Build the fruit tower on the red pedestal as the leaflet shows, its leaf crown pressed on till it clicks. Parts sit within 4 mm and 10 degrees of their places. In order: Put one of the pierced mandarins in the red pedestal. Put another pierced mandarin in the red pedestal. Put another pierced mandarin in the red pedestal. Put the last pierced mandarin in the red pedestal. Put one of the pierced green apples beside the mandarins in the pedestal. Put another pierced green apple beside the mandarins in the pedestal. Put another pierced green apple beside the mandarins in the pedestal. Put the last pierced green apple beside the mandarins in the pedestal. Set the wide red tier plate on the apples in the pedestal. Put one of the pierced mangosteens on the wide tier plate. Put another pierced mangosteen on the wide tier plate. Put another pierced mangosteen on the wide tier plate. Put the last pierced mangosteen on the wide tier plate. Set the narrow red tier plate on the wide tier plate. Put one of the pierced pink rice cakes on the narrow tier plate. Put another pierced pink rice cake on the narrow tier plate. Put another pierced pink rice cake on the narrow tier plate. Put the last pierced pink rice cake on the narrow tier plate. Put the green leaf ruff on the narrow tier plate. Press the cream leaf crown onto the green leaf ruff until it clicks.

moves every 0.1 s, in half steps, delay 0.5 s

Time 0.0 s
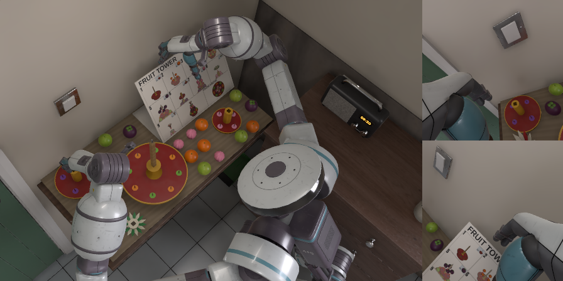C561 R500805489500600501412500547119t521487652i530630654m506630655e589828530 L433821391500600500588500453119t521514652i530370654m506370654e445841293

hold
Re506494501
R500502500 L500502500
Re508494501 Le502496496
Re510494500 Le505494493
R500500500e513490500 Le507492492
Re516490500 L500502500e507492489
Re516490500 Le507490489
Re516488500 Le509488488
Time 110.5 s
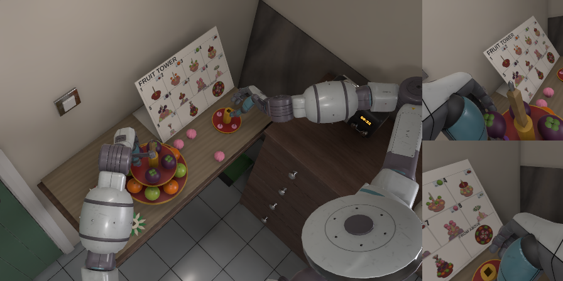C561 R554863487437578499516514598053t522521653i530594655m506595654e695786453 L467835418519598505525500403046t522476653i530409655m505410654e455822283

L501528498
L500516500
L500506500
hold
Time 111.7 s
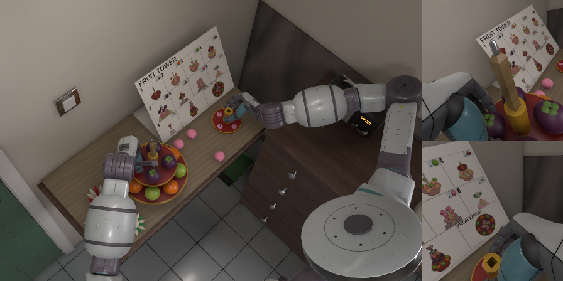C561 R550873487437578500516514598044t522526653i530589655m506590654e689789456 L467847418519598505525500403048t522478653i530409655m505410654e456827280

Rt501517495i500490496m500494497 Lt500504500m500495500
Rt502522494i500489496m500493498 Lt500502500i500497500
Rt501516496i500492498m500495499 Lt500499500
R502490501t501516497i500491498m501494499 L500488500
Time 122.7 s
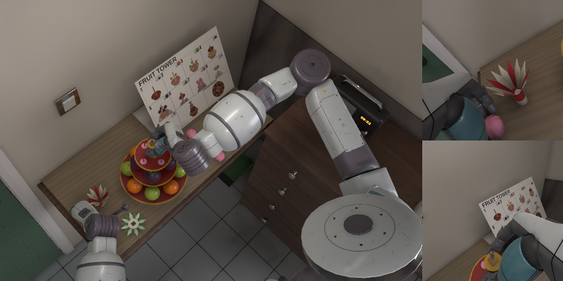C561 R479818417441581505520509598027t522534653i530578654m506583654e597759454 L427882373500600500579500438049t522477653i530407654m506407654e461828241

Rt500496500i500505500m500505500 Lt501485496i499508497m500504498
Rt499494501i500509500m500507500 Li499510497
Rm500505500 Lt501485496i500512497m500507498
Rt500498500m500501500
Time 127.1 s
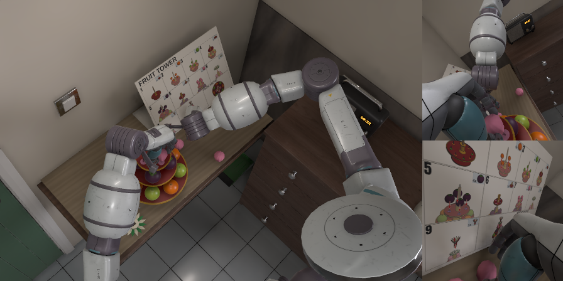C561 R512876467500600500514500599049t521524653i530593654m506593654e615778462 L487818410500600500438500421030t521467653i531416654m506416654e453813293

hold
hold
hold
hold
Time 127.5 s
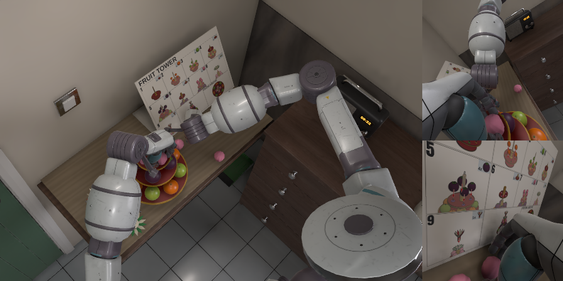C561 R512881467500600500514500599049t521523653i530593654m506593654e614781462 L487826410500600500438500421030t522467653i531416654m506416654e454817291

hold
R498500499
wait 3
Rt500503500i500497500m500497500 Lt501492498i499506499m500502499
Rt500507500i500494500m500494500 Lt501500500i500501500m500501500
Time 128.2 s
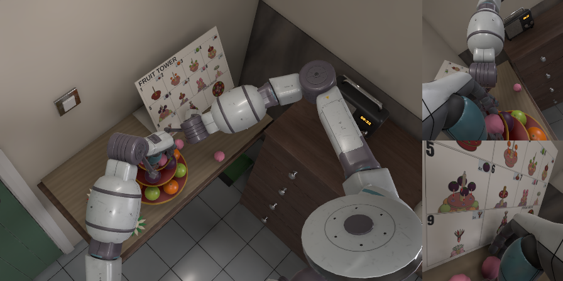C561 R512881467500600500514500599049t521523653i530593654m506593654e614781462 L488826410500600500438500421030t522467653i531416654m506417654e454818291

Rt500510500i500491500m500491500 Lt500501500i500499500m500499500
Rt500509500i500490500m500494500
Rt500502500i500498500m500499500 Lt499500500i500499500m500499500
Rt501507498i499496498m500498499 Lt500501500i500499500m500498500
Rt501514496i499493497m500496498 Lt500503500i500496500m500496500
Rt501514497i500492498 Li500497500m500497500
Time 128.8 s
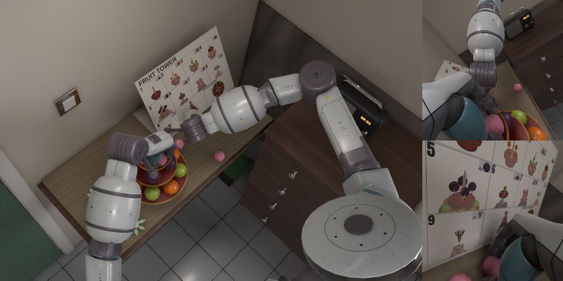C561 R512881466500600500514500599040t522528653i530589654m506588654e614781462 L488826410500600500438500421032t522469653i531415654m506416654e454818291

Rt501515497i500490498m501494498 Lm500497500
Rt501514497 Lt500502500
L500486500i499500500
L500458500e493474510
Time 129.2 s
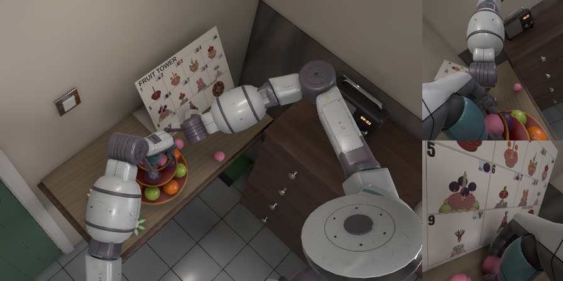C561 R512881466500600500514500599033t522532653i530585654m506586654e614781462 L487827410500600500438500421036t522470653i531414654m506414654e454818291

R500490500 L498430496500498500500e491460511
R500472500 L493414486498496499500e489454505
R491448499 L476422457496488495500e485460476
R476426496e489460495 L450446423494476491500i500499500e483474428
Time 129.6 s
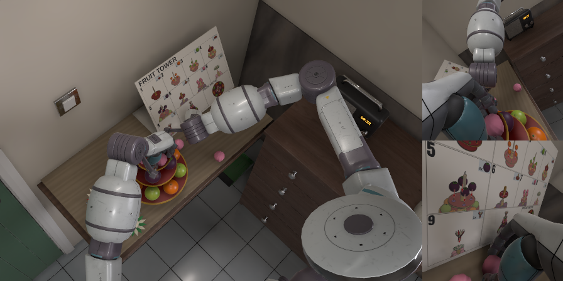C561 R512881466500600500514500599032t522533652i530584654m506585654e614781462 L487826410500600500438500421041t522473653i531411654m506411654e454818291

R457410488e472454491 L426480402493466486500e486492392
R434398480e455450484 L410508397492460483500e495500374
R427406473 L402536403492458483500e504510372
R422406469 L400550416492458483500e510510377
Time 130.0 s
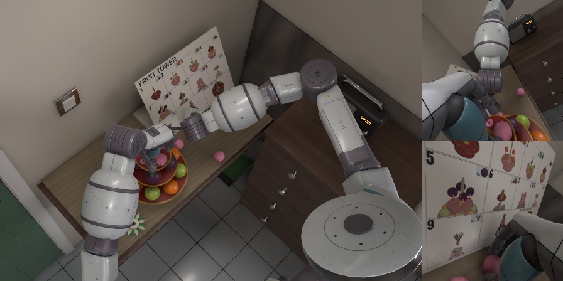C561 R512876467500600500514500599032t522533652i530584654m506585654e614778462 L485810406501600499441500419042t522473653i530411654m506410654e452809290

R426410463 L398566429493458481500e515512387
R428408457 L399574439495458482500e519512400
R429408448 L399582446498460484500e522512409
R435410439 L400590452501460484500
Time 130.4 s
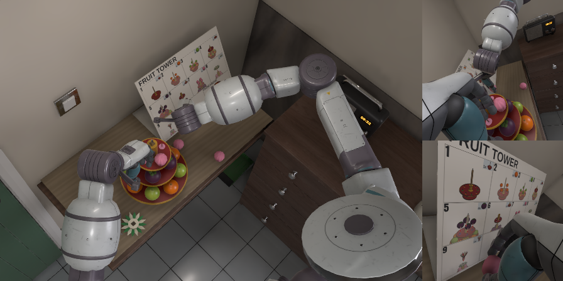C561 R500856463500600500514500599032t522533652i530584654m506585654e606768459 L468810385513599496466501406043t522473653i530410654m506410654e450808265

R440412431 L403594461502458482500
R445416427 L409596470502458482500
R452420424 L424586480502464487500
R462430424e453444452 L447570489502472489500
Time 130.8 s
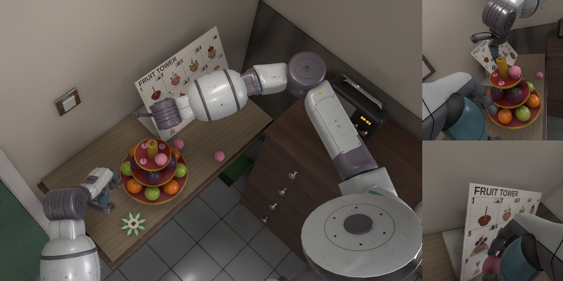C561 R486839455500600500514500599032t522533652i530584654m506585654e596762454 L450823373526597498493500400043t522473653i530410654m506410654e453810248

R472444433e463434451 L470546494503482495500
R482464447 L489520498
R493484467 L499502502501498503500
R501498488
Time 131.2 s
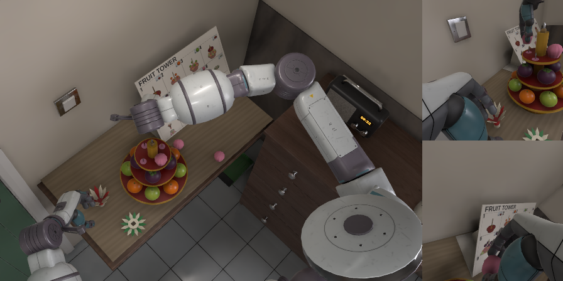C561 R473818438500600500514500599032t522533652i530584654m506585654e581751443 L429844365539592509525499403043t522473653i530410654m506410654e458815233

hold
hold
R498500499
hold
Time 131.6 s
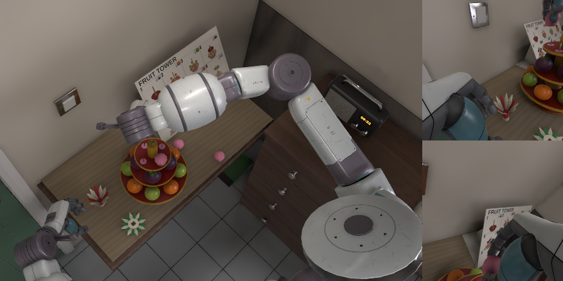C561 R469810426500600500514500599032t522533652i530584654m506585654e575742436 L425850364540590514533500405043t522473653i530410654m506410654e460816231

hold
R499500497 L501500498
Rt500515497m500494499
hold
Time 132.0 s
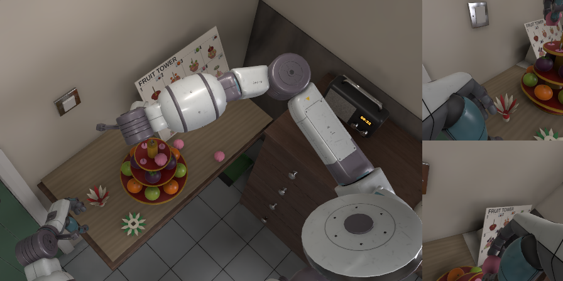C561 R469810426500600500514500599032t522533652i530584654m506585654e575742436 L425850365540591514533500405043t522473653i530410654m506410654e460816231

hold
hold
R506516494
R511534488
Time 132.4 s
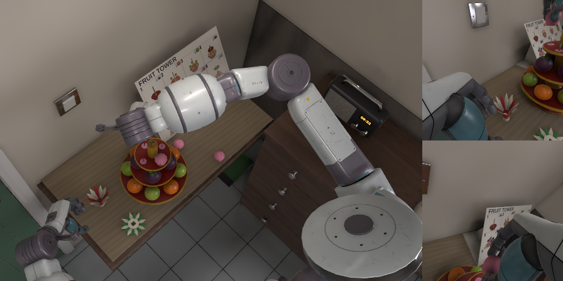C561 R469810425500600500514500599032t522533653i530584654m506585654e574742436 L425850364540591514533500406043t522473653i530410654m506410654e460816231

R509542489
R505534496
R503532499
R500534500
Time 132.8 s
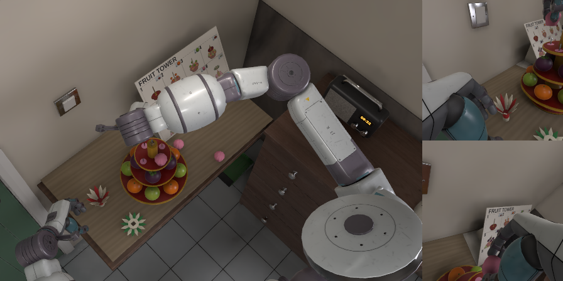C561 R469811425500600500514500599032t522533653i530584654m506585654e575743436 L425850364540591514533500405043t522473653i530410654m506410654e460816231

R500534500
R500528500
R500516500
hold
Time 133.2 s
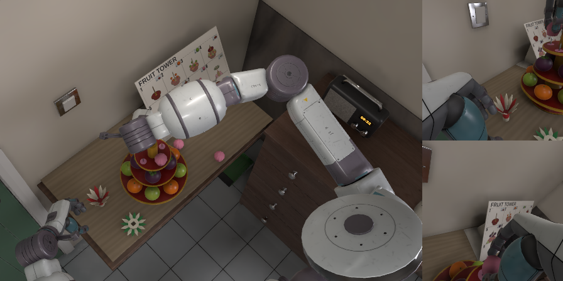C561 R471819424500600500514500599032t522533653i530584654m506585654e574746437 L425850364540591514533500405043t522473653i530410654m506410654e460816231

hold
hold
hold
hold
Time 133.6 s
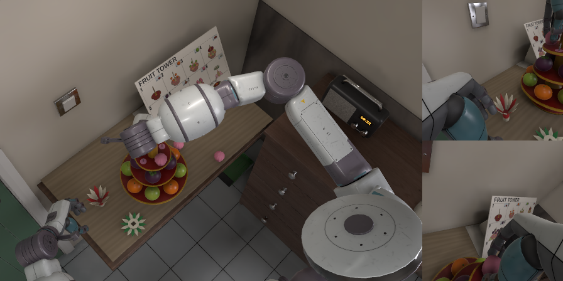C561 R471825424500600500514500599032t521533653i530584654m506585654e574749438 L425850364540591514533500405043t522473653i530410654m506410654e460816231

R501502503
hold
R501502503
hold
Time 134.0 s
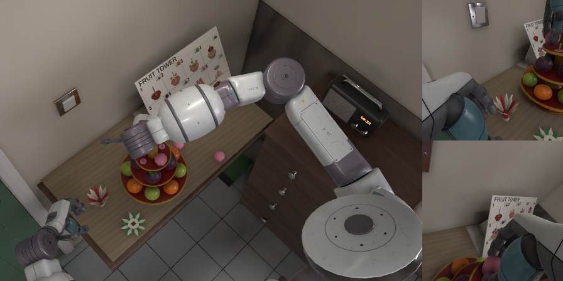C561 R471825424500600500514500599032t521533653i530584654m506585654e574749438 L425850364540591514533500405043t522473653i530410654m506410654e460816231

hold
Rt500508498i500495499m500497499
Rt500501500i500501500m500500501
Rt500499500m500501500
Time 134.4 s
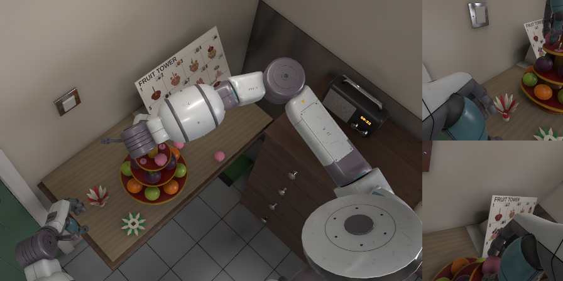C561 R471825424500600500514500599032t521533653i530584654m506585654e574749438 L425850364540591514533500405043t522473653i530410654m506410654e460816231

Ri500501500
Rt500499500i500501500m500501500
Rm500502500
Rt500497500i500503500m500504500
Ri500502500m500503500
